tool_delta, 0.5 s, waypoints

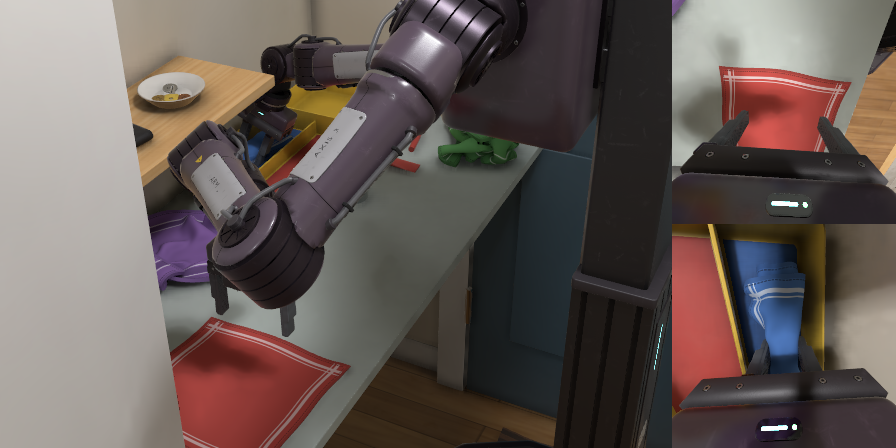R -199 967 1710, -37 93 6, -82 -36 45, 36. L -146 904 1129, 0 100 0, 88 0 -48, 100. Base. Camera 995, -2 55 83, 100 3 0

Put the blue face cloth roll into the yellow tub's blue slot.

R500498502500500500516 L500499500 B500500500
